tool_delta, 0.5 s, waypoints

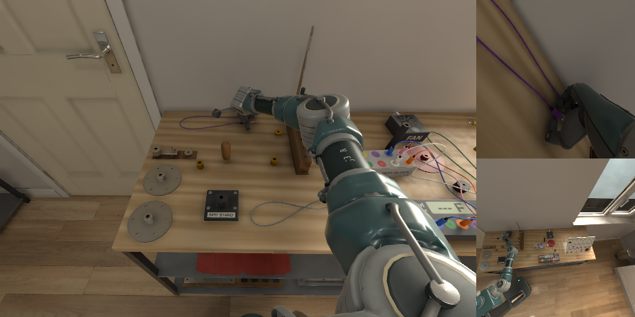R 34 599 709, 26 96 6, -19 -1 98, 15, tips 17 25 106, 17 68 107, 6 44 74, -10 40 66, -21 39 60. Base. Camera 596, 0 76 65, 100 0 0

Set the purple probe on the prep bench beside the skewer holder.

R500500501500500500493t500505500i500496501m500500500r500500501l500500500 B500500500
